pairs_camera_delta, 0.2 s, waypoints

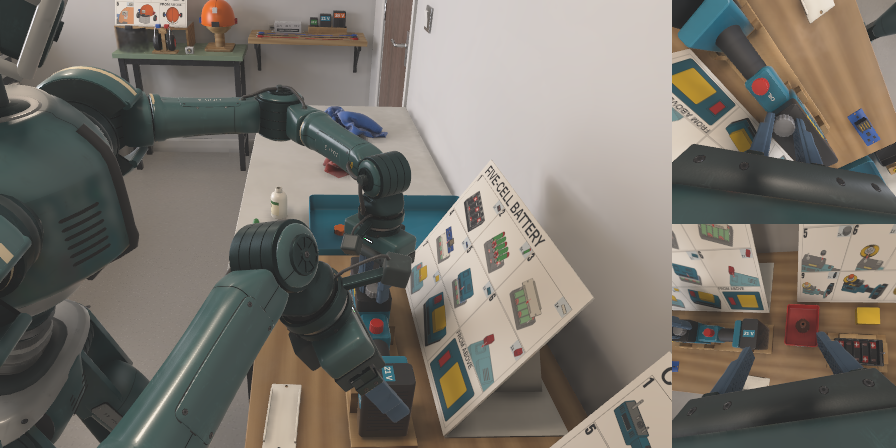R 47 166 573, 48 66 58, 30 49 -81, 88. L 63 108 857, -3 86 51, -69 -39 61, 27. Base. Camera 1511, 4 -86 -51

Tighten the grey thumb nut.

R: position x=+0 y=+0 z=+0 | L: position x=-1 y=+0 z=+2 rotation rx=-1.1 ry=+26.6 rz=+15.9 grip=-27
